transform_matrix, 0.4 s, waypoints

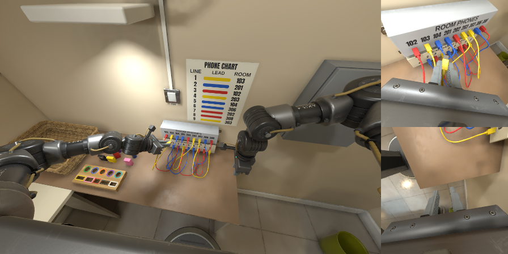R 418 -161 1026, 0 0 -100, 100 -5 0, 26. L 549 196 986, 57 -51 -64, -66 -75 1, 14. Base. Camera 130 10 1571, 69 9 -72, 12 -99 0
right matrix: 0.050 0.999 -0.001 0.418 0.999 -0.050 -0.001 -0.161 -0.001 -0.001 -1.000 1.026; gripper: 0.026
left matrix: 0.485 -0.661 0.572 0.549 -0.419 -0.750 -0.511 0.196 0.767 0.008 -0.641 0.986; gripper: 0.014
base: 0.000 0.000 0.000

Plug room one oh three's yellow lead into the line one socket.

right matrix: 0.046 0.999 0.002 0.418 0.999 -0.046 -0.002 -0.161 -0.002 0.002 -1.000 1.026
left matrix: 0.589 -0.393 0.706 0.581 -0.251 -0.919 -0.302 0.260 0.768 0.001 -0.640 0.962; gripper: 0.000
base: 0.000 0.000 -0.001
